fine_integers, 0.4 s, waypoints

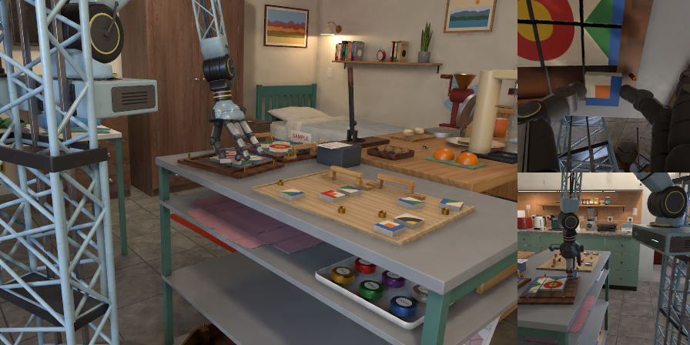R 486 -133 65, -4 -20 -98, -18 -96 20, 45, tips 0 -36 175, 30 107 171, 0 32 178, -30 100 175. Camera -655 -899 373, 84 48 -26, 50 -86 3
48638,-13334,6535,29278,-2709,-282,4508,0,-3634,17540,3034,10684,17108,0,3204,17783,-3034,9952,17479

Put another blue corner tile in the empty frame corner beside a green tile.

48698,-13139,6472,29255,-2711,-169,3022,0,-2871,17360,3034,10819,17082,0,2056,17486,-3034,9927,17493
